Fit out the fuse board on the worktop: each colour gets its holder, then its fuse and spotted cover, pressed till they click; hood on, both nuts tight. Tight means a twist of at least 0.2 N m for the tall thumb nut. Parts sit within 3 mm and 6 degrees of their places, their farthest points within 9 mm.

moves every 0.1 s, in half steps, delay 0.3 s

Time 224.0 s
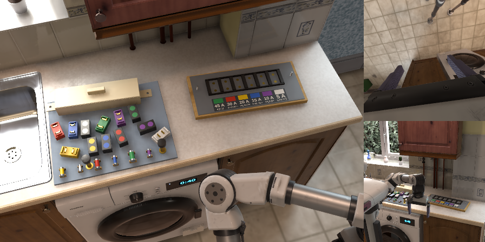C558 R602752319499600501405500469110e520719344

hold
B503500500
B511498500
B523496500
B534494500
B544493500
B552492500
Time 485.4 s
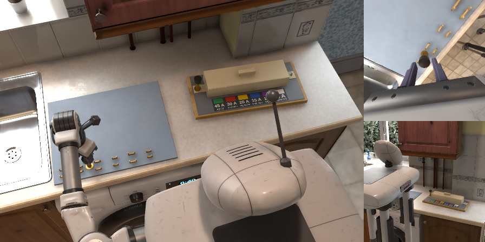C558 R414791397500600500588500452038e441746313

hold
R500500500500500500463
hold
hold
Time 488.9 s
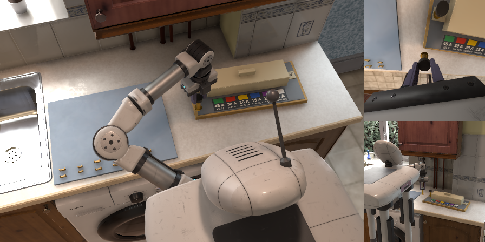C558 R511772446500600499582500557028e448727380

R597500549500466500500e570500580
R598498547500466500500e573512579
R597500549500468500500e578506570
R597502549502468501500e585494560
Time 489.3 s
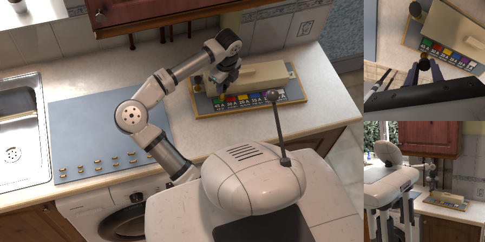C558 R535772459500600499562501578028e465727404

R598500547502470501500
R597500549501472498500
R597500549501472498500
R596500549502472501500
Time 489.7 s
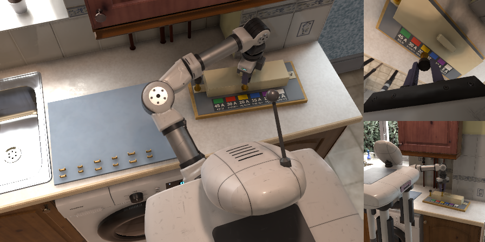C558 R554772468500600499544501590028e479727415

R597500549502474501500
R597500551500478500500
R593502550500480500500
R590504547502482501500
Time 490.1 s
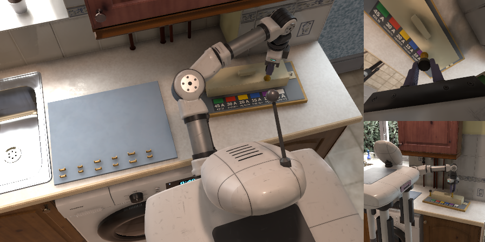C558 R578772480500600500522500598028e507727427

R575512540503486499500
R559520532503490499500
R535524522502494501500
R515522511
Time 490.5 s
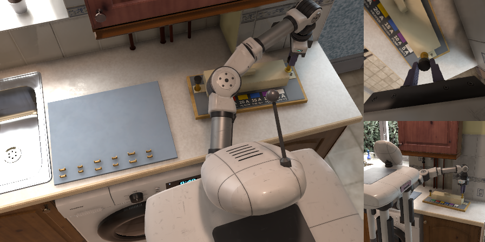C558 R595773489500600499510501600028e527730430

R505514504
R499504502501500498500
hold
hold
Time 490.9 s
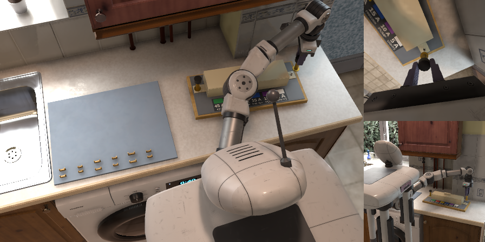C558 R602778493500600500506500600028e539735430

R494510500
R487520502
R489530503
R493532502
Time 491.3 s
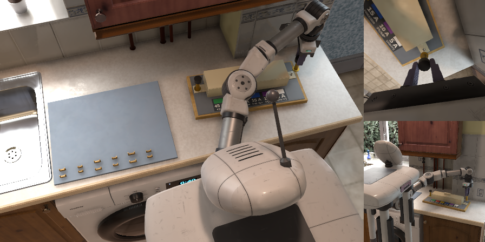C558 R601779493500600500506500600028e538735430

R497528501
R500518500
R500508500
hold
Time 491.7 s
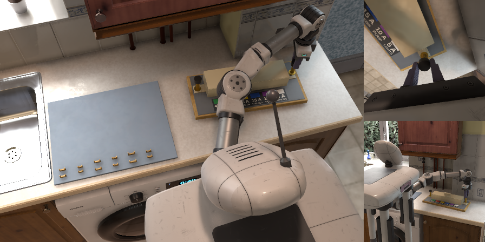C558 R600785493500600500506500600028e535737432

hold
R498500499500546500500
R496500499499592502500
R496500499499610502500
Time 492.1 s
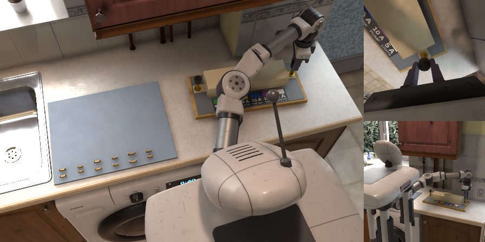C558 R600786493500600500506500600028e534738432

R498500499500612500500
R497500501502612501500
R497500501502612501500
R497500501502612501500
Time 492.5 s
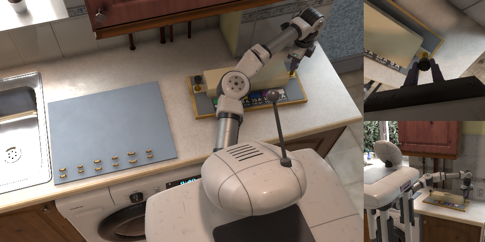C558 R600786493500600500572500569028e535739432

R497500501503608499500
R497500501503582499500
R497500501501554498500
R497500501501540498500
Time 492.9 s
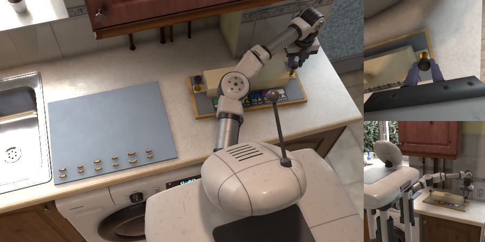C558 R600787493499600500600501494028e535741433

R499500502501538498500
R499500502501538498500
R499500502501542498500
R497500501501568498500
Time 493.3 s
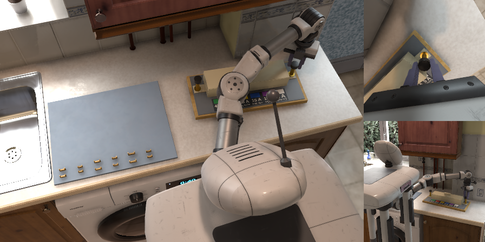C558 R600787493499600500591501460028e535741433

R499500502501596498500
R499500502501608498500
R500500500501610498500
R500500500501612498500
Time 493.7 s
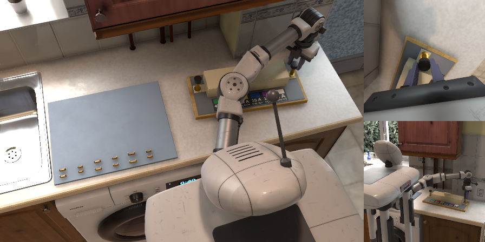C558 R599787493499600500560501420028e535742433

R500500500501612498500
R500500500501612498500
R500500500501612498500
R500500500499612497500
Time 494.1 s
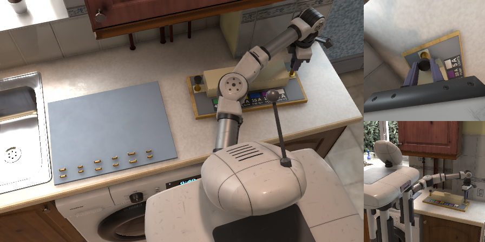C558 R599787493499600500482500402028e534743433

R500500500499612497500
R499500497501612498500
R499500497501610498500
R499500497501610498500
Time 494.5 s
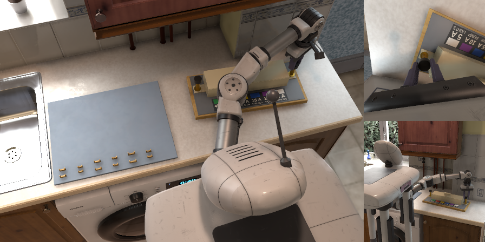C558 R599787494500600500420500440028e534744433

R499500497499604497500
R499500497499566497500
R499500497499524497500
hold
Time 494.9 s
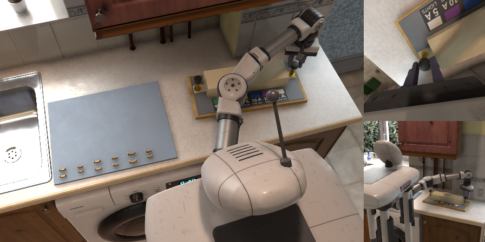C558 R600787494499600500404499526028e535745433

hold
R500498500500500500500
hold
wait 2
R498498499499452497510
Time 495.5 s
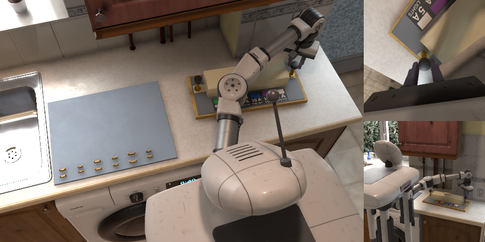C558 R600787494499600500407499537028e535745433

R499498497499406497507
R499498497498388499500
R499500497499386497500
R499500497499388497500
R500500500498388499500
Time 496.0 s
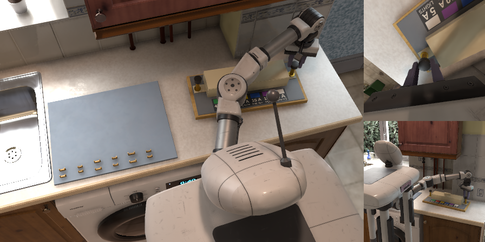C558 R600787494500600500400500504028e534744433

R502500501498388499500
R500500500500388500500
R498500499500388500500
R500500500498390499500
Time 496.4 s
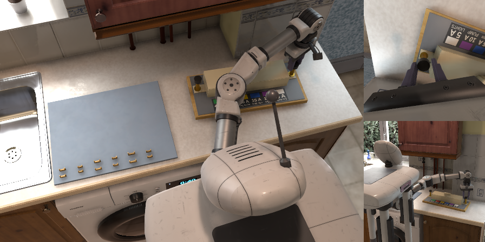C558 R599787493500600500431501428035e533744433

R500500500498390499500
R500500500500388500500
R500500500499388502500
R500500500499388502500
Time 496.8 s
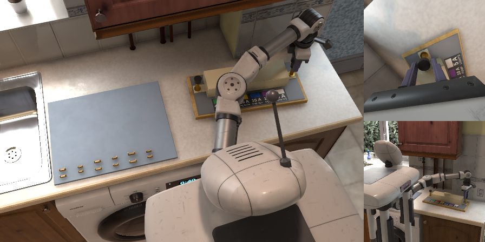C558 R599787493500600500517500401035e534742433

R500500500500388500500
R500500500500390500500
R500500500500390500500
R500500500500388500500
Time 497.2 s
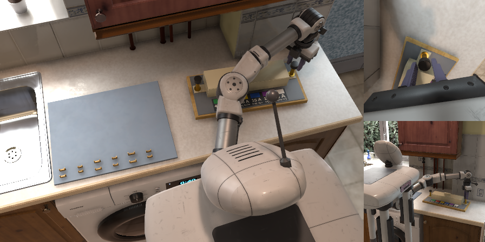C558 R599787493499600501585501447035e534741433

R500500500498388499500
R500500500498388499500
R500500500500388500500
R500500500499388502500
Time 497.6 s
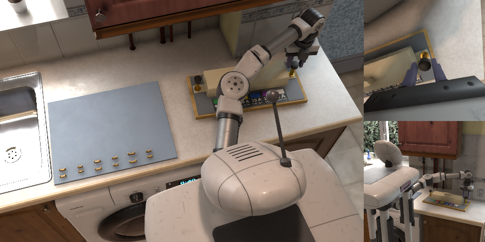C558 R599787493499600500596501528035e534740432

R500500500499390502500
R501500498500404500488
R500500500500482500500
R500500500500564500500
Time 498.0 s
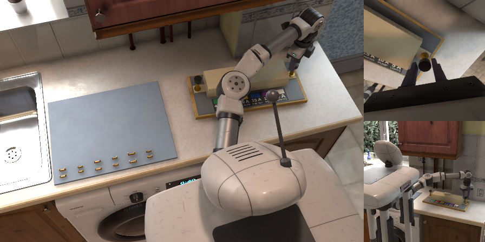C558 R599787493499600500552501585035e535739432

R500500500500604500500
R500500500500612500500
R499500497500612500500
R499500497500612500500
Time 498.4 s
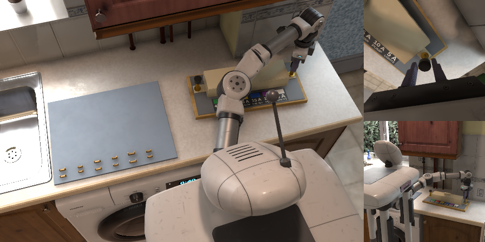C558 R599787493499600500538501592031e535738432

R499500497500612500494
R499500497500612500500
R499500497501612498500
R498500499501610498500
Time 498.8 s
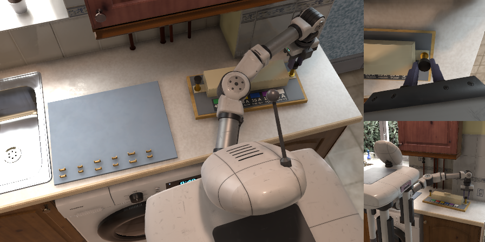C558 R600787494499600500594501533029e535740432

R498500499500610500500
R498500499500612500500
R498500499501612498500
R498500499501612498500
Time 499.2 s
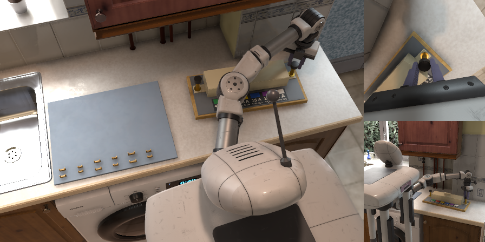C558 R600787494499600501583501444029e534741433

R498500499500612500500
R498500499500610500500
R498500499500610500500
R498500499500612500500
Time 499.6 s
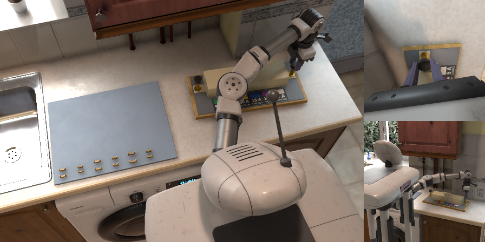C558 R600787493500600501523501403029e534742433

R498500499501612498500
R497500501503612499500
R497500501503612499500
R497500501503612499500
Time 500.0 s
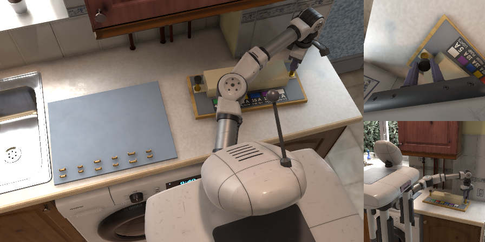C558 R600787493500600500435500424029e534744433

R497500501503610499500
R499500502501602498500
R499500502501566498500
hold
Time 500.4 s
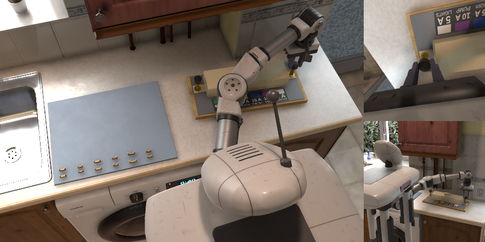C558 R600787493500600499400500498029e534745433

hold
hold
R499500502501454498510
R499498502503406499507
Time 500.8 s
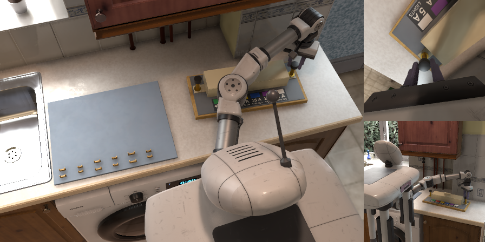C558 R600787493500600499407500536029e535745433

R499498502503388499500
R499498502501386498500
R500500500500388500500
R500500500500390500500
